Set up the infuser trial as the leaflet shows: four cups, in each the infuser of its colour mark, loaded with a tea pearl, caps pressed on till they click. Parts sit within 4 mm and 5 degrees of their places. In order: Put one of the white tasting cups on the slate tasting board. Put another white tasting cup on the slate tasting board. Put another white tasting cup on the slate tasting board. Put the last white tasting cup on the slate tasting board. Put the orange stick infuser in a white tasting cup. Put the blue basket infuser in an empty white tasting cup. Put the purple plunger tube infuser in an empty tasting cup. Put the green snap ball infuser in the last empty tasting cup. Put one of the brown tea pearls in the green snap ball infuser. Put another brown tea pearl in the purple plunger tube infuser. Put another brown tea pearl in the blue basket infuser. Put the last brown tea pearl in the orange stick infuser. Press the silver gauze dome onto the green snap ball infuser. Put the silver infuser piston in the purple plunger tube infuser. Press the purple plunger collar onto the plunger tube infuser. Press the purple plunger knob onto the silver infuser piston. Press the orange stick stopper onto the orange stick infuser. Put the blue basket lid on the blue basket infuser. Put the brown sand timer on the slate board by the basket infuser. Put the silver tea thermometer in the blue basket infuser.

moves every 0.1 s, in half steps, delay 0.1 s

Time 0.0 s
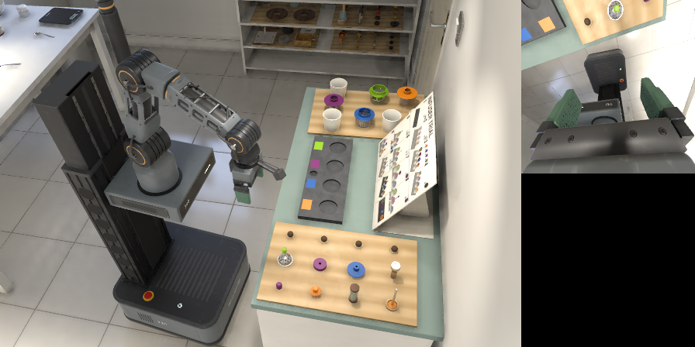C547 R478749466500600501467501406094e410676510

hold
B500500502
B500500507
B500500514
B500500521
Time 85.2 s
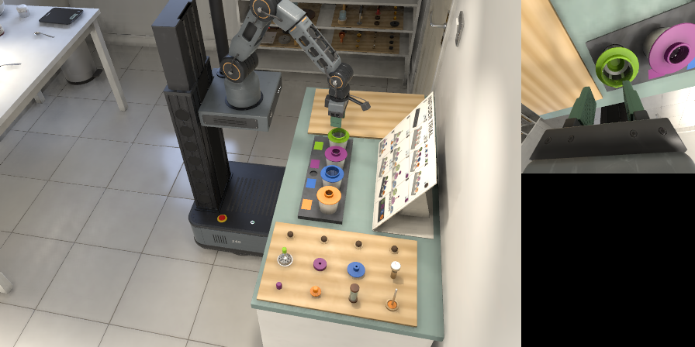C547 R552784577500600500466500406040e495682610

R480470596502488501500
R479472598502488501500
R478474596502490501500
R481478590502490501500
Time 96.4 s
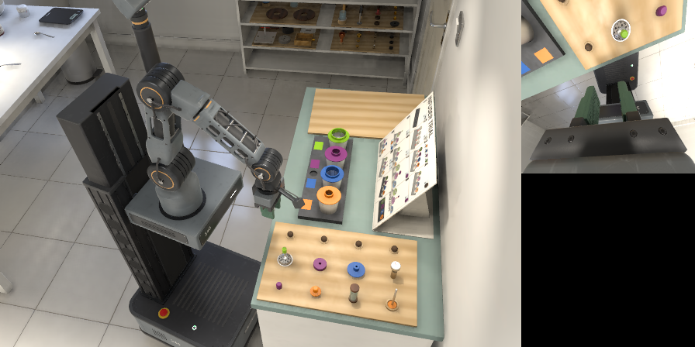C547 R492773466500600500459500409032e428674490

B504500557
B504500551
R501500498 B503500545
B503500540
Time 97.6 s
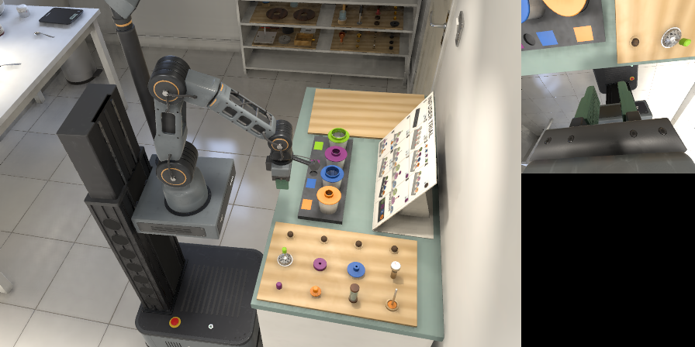C547 R501773491500600500486500401032e433674497

hold
B501500499
B509500491
B522500478
B531499470
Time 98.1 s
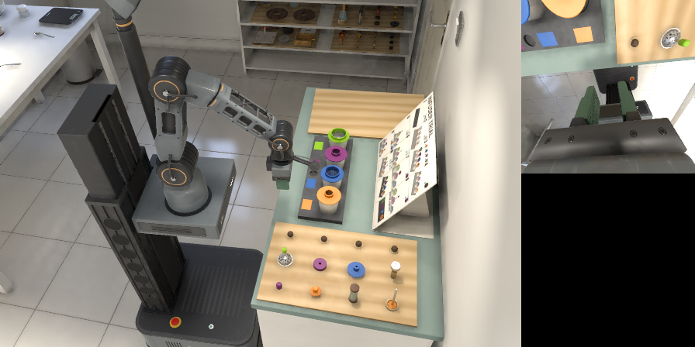C547 R502773490500600500485500401032e434674496

R503502497 B528499474
B514500488
hold
R497498503
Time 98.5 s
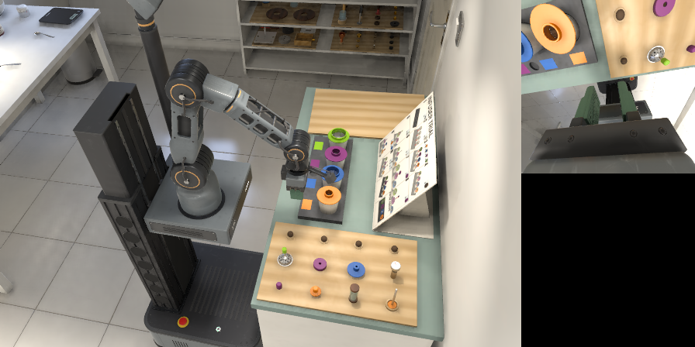C547 R512774481499600500478500403032e445674492

hold
hold
hold
R493522492500498500500 B500500500
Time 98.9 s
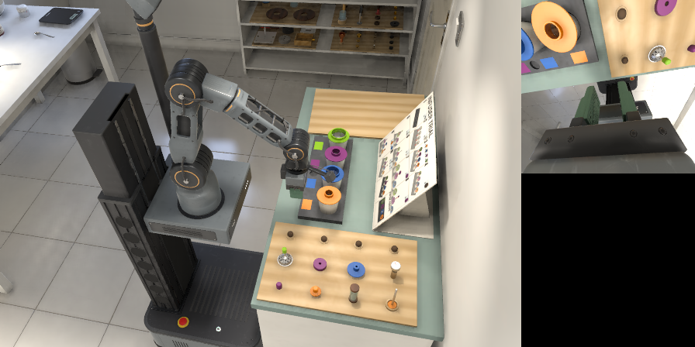C547 R512774482500600500478500402032e444674493

R486546483500496500500
R482564476500492500500
R479570473498488499500
R477576472498486499500
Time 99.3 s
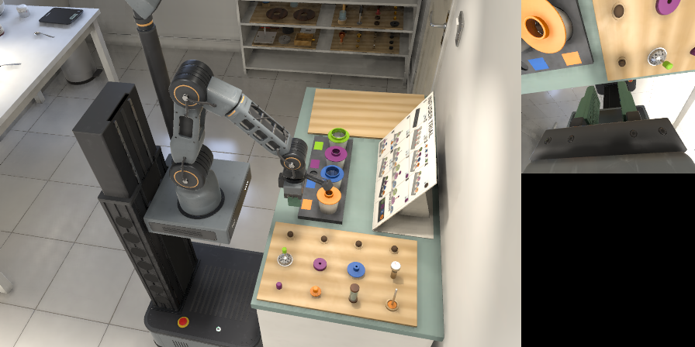C547 R509782478500600500481500402032e449675491

R478576475500486500500
R481572478500488500500
R486564483500490500500
R490554489500494500500
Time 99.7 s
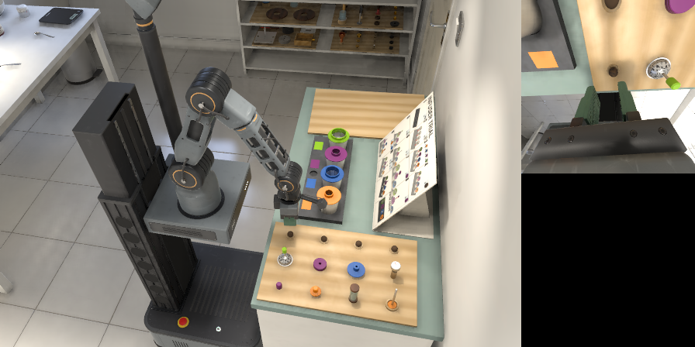C547 R505799473500600500492500400032e460679486

R496544494
R499524497
R500506500
hold
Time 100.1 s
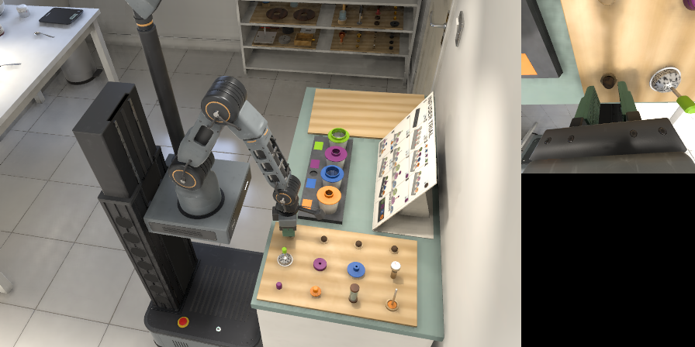C547 R503808471500600500494500400032e468683483

hold
R500500500500498500500
hold
hold
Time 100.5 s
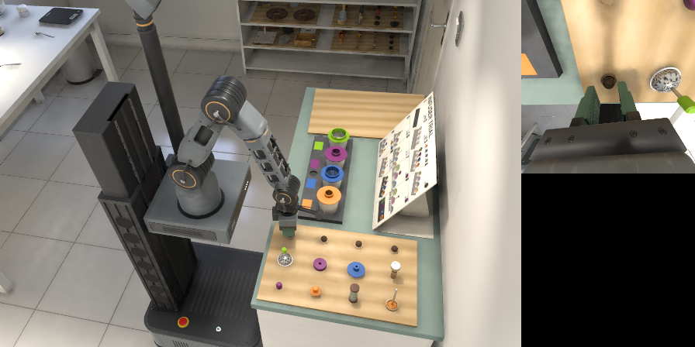C547 R503808471500600500495500400032e468683483

R506508496
R511516494
R508518497
R503518499
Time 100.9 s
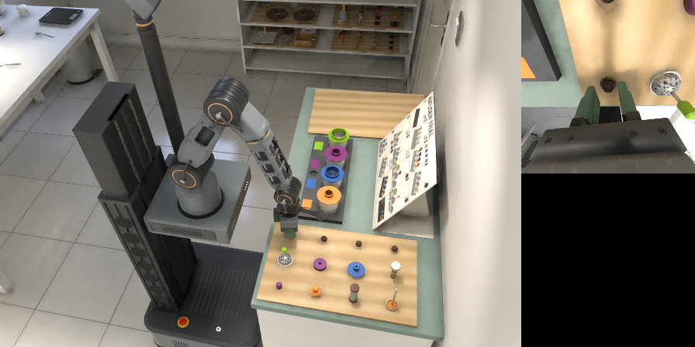C547 R504809471500600500495500400032e470684482

R500518500
R500516500
R500510500
hold
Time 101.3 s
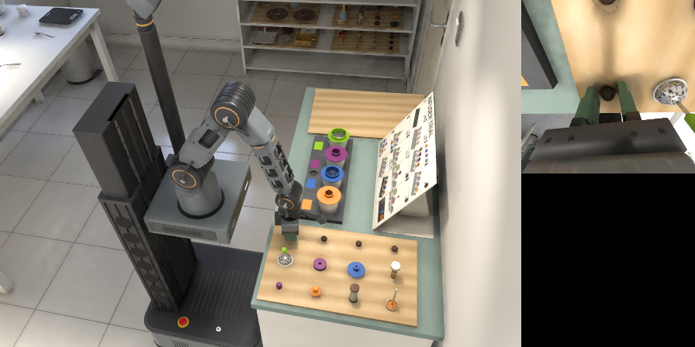C547 R505814471500600500495500400032e474686481

hold
R500500500500500500485
hold
hold
hold
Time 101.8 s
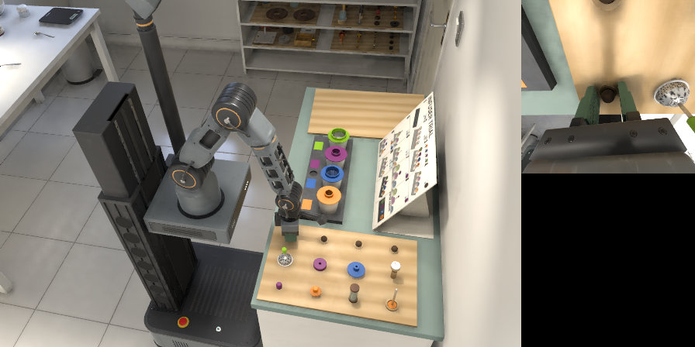C547 R505814471500600500495500400029e474687481

hold
hold
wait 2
R501472503
R504446511
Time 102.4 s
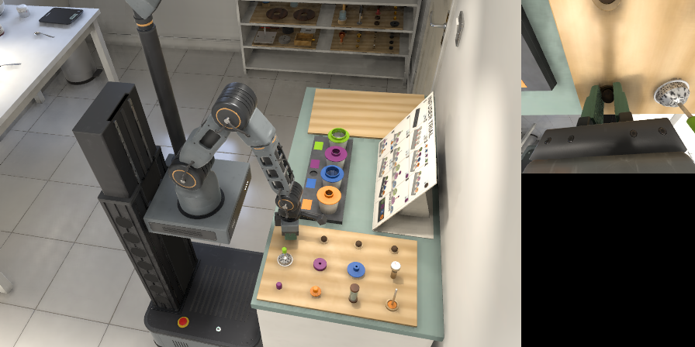C547 R505814471500600500495500400019e474687481

R509438537
R518446563500496500500
R525460584500494500500
R529474595500494500500
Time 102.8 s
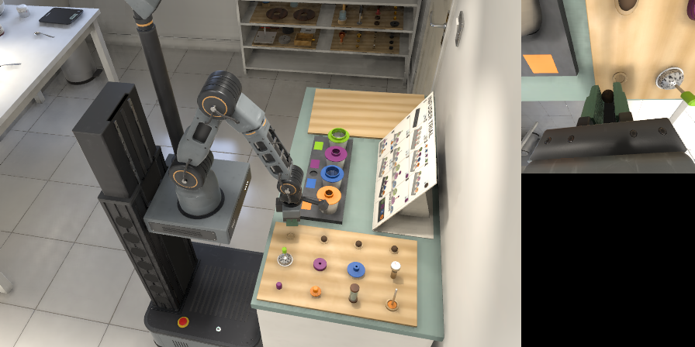C547 R507802478500600500496500400019e464680488

R534480599500492500500
R537482598502492501500
R541482598503492499500
R544482597503492499500
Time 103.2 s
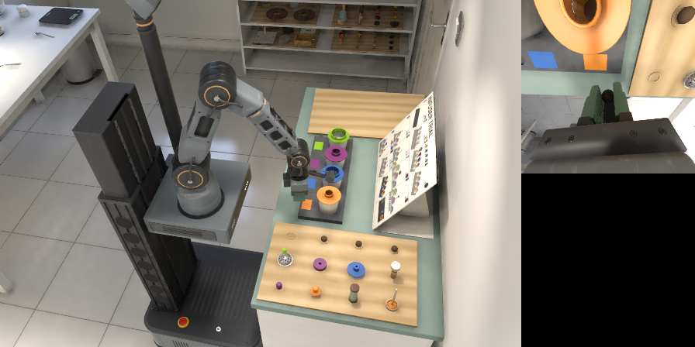C547 R514797499500600499501499400019e463680496

R545482595500492500500
R546484593500492500500
R548484592502492501500
R550484593502492501500
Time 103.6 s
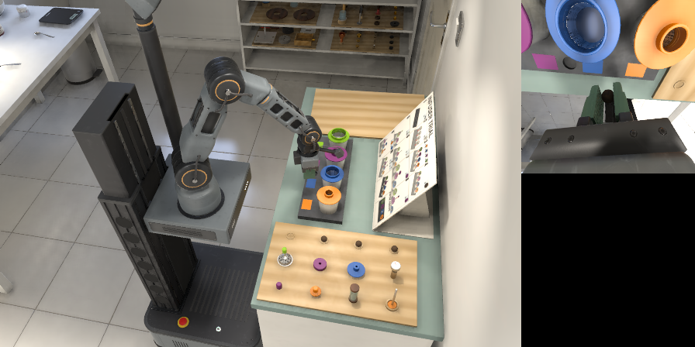C547 R524793519500600499507499400019e467682504

R553484592501490498500
R553486590501490498500
R555486587502492501500
R556486585502492501500
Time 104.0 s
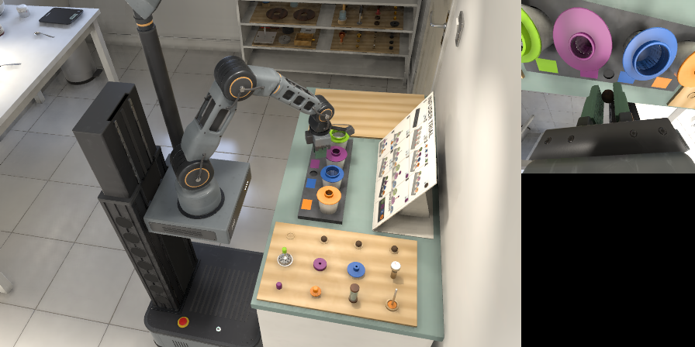C547 R535789540500600499514499401019e474688513

R558484586501494498500
R556486585501494498500
R551494576
R546504563500498500500
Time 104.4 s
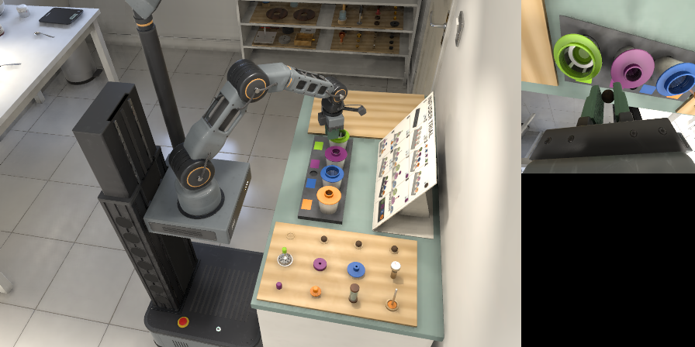C547 R547786558500600499519499402019e482697522

R531518543
R518528524
R507520508
R502508501
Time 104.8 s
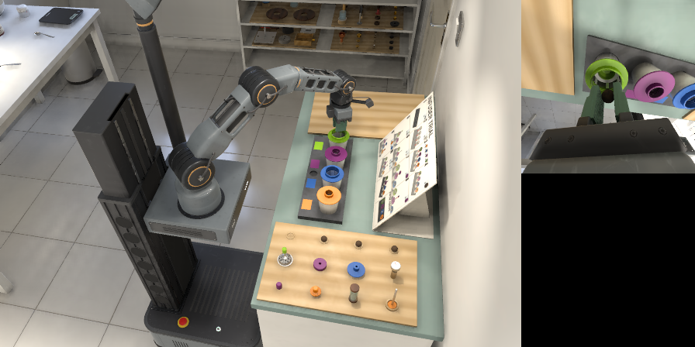C547 R555789569500600499520499402019e488708529

hold
hold
hold
R498512499
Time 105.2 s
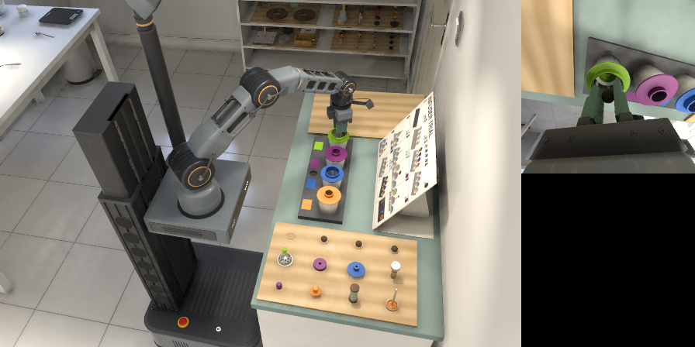C547 R555790569500600499520499402019e488708529

R496522500
R496522500
R500514500
hold
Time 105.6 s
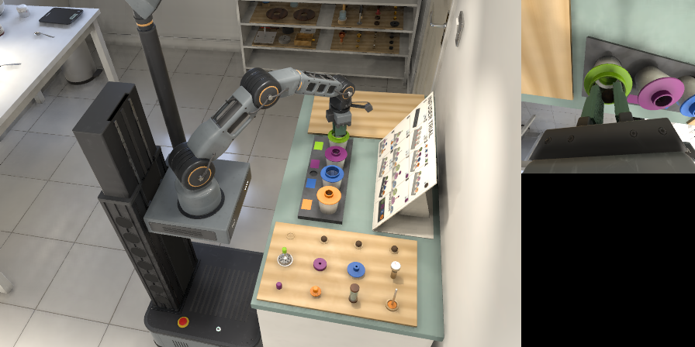C547 R554794569500600499520499402019e489709529

hold
hold
R498500499500498500509
hold
R500500500
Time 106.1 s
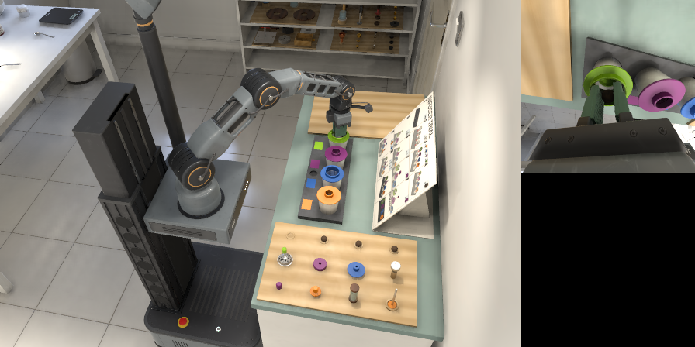C547 R554795569500600499521499402019e489709529

hold
R501496498
R502476486
R503458469500500500504
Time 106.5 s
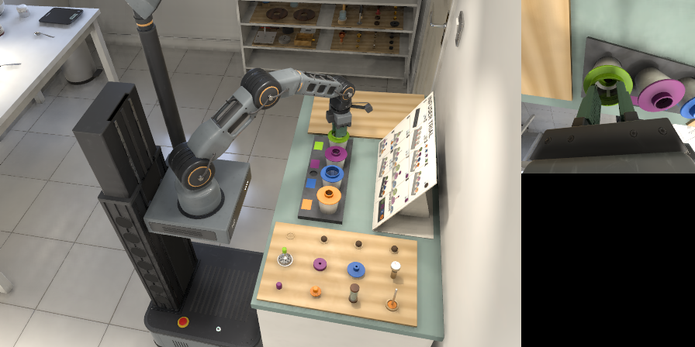C547 R555794569500600499521499402028e489709529

R505464436500496500500
R508480409500492500500
R512488396500486500500
R511492393500482500500
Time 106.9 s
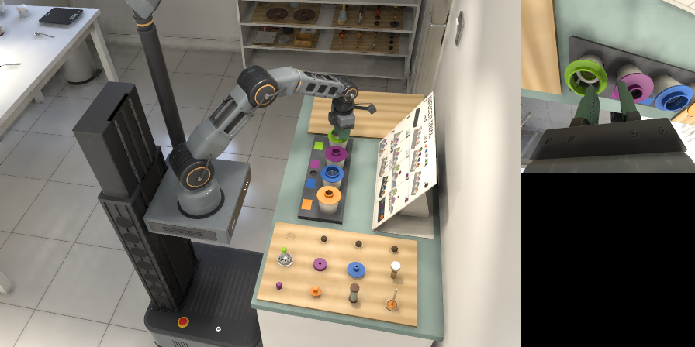C547 R556787556500600500524500403032e487702522

R510494395501478498500
R510494395501474498500
R510492395500472500500
R510494395500474500500
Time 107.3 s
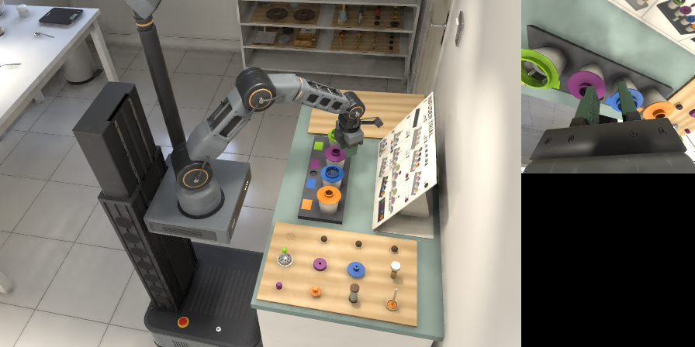C547 R558786532501600501540500408032e486697511

R510494395498474499500
R510494395498472499500
R512494396500472500500
R510494395500474500500
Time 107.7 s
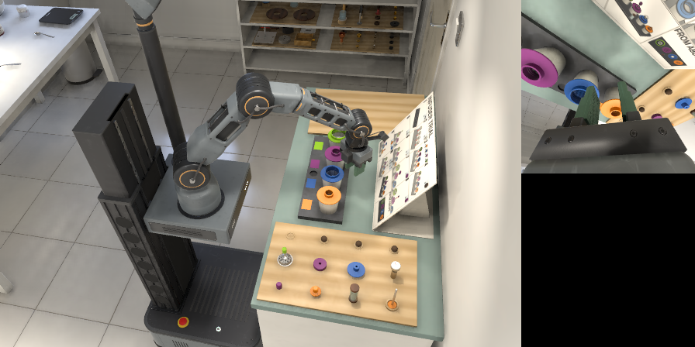C547 R560785509502600501558500419032e486695501

R510494395501474498500
R510494395501474498500
R510494395500474500500
R514494397500472500500
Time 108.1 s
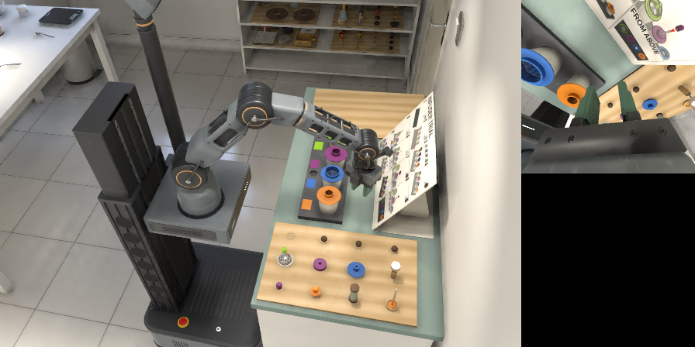C547 R563783486502600503573500432032e487695491

R520494397500472500500
R529496401498474499500
R550500415499474497500
R566510433501474498500
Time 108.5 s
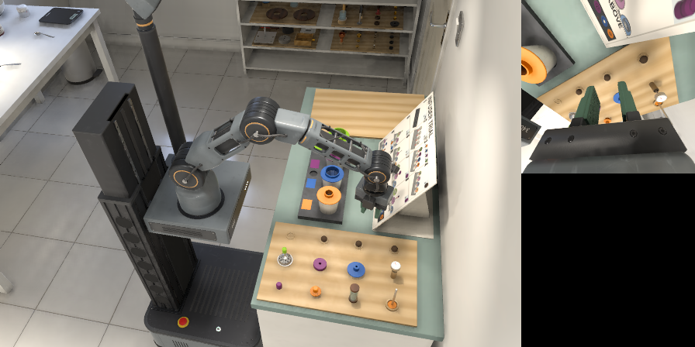C547 R568782464502600504586500449032e491701481

R565542453500478500500
R554572472500482500500
R536586488500486500500
R520588496501490498500
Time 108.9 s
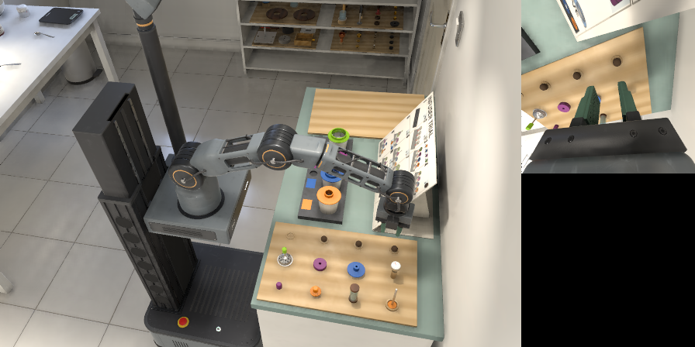C547 R581790452501600505593500465032e502720474

R509576500
R503560499
R502532501498500499500
hold
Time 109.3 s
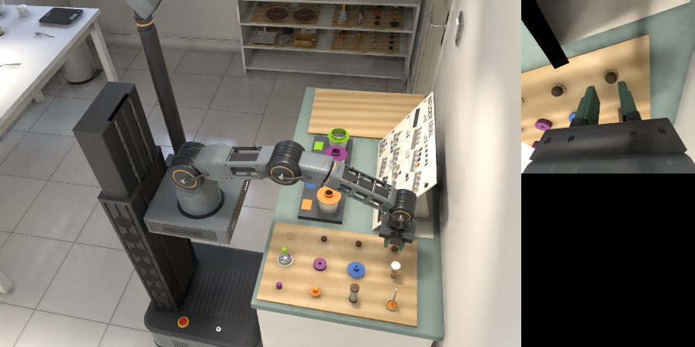C547 R583806451501600505595500469032e505732473

R499500502
hold
hold
hold
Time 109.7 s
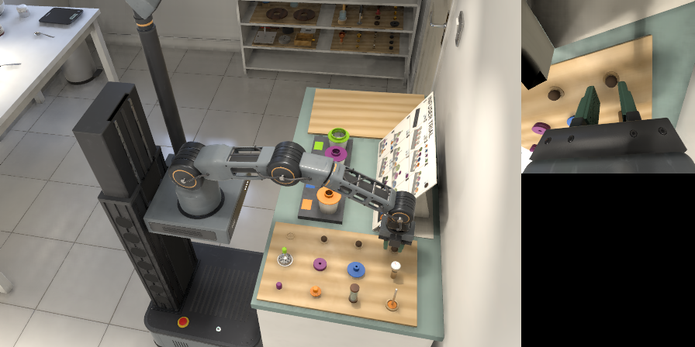C547 R583808452502600505595500469032e506732473

R508508506
R516516509
R510520507
R504518502
